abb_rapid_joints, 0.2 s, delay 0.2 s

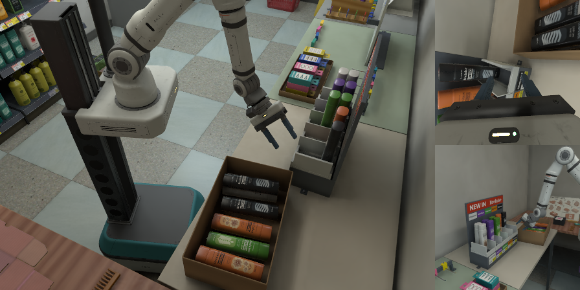R joints 5 37 130 38 -39 52, 587 -133 176, 62 -44 -65, -74 -4 -67, 60. Torso joints 608. Base. Camera 456 -936 937, -8 70 -71, 99 11 -1
MoveAbsJ [5.1,37.2,130.0,37.8,-38.8,52.2], vmax, fine, tool0;
g_MoveTo 60.4;
Set_torso [608.3];
Set_base [0.0,0.0,0.0];

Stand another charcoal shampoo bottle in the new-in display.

MoveAbsJ [10.2,35.2,130.3,36.4,-29.4,66.1], vmax, fine, tool0;
Set_base [0.2,0.0,0.0];
